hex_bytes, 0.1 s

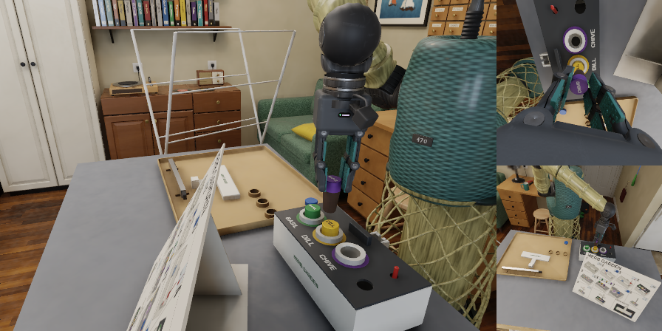R 149 245 532, 0 100 1, -100 0 5, 29. Base. Camera 1317, 0 39 92, 100 0 0

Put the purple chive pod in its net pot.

8EB79F83F800800800C07800800800
